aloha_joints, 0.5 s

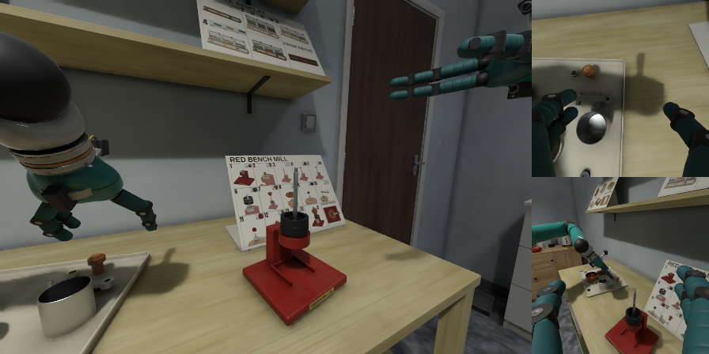R joints 48 45 9 91 121 -83 42, 489 -193 385, 11 99 -7, 99 -10 6, 126, tips 0 -75 146, 12 74 147, -12 74 147. L joints 81 80 -77 131 -128 83 6, 467 304 149, 54 26 -80, 36 -93 -6, 102, tips 0 60 146, 12 -59 147, -12 -59 146. Torso joints 480. Base. Camera 200 9 275, 99 9 -14, 9 -100 0
[1.419, 1.394, -1.343, 2.288, -2.243, 1.448, 0.099, 0.81, 0.000, 0.060, 0.146, 0.012, -0.059, 0.147, -0.012, -0.059, 0.146, 0.841, 0.789, 0.158, 1.581, 2.118, -1.441, 0.734, 1.00, 0.000, -0.075, 0.146, 0.012, 0.074, 0.147, -0.012, 0.074, 0.147, 0.480, 0.000, 0.000, 0.000]

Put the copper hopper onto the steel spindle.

[1.316, 1.570, -1.397, 2.425, -2.276, 1.658, 0.506, 0.81, 0.000, 0.061, 0.146, 0.012, -0.059, 0.147, -0.012, -0.059, 0.146, 0.840, 0.788, 0.157, 1.580, 2.117, -1.441, 0.733, 1.00, 0.000, -0.075, 0.146, 0.012, 0.074, 0.147, -0.012, 0.074, 0.147, 0.480, 0.000, 0.000, 0.000]
